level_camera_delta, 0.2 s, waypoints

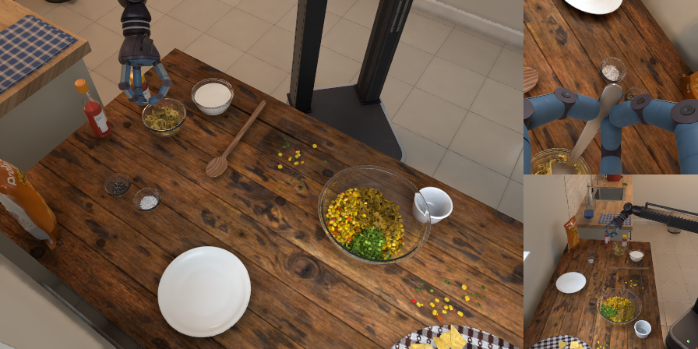R -258 712 657, 7 65 -75, -100 9 -2, 6, tips 0 -19 133, 6 4 132, -6 4 132. Camera 916, 1 83 55, 100 -1 0

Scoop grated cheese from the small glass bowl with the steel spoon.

R500529500501500500494t500503498i497498497m504497497
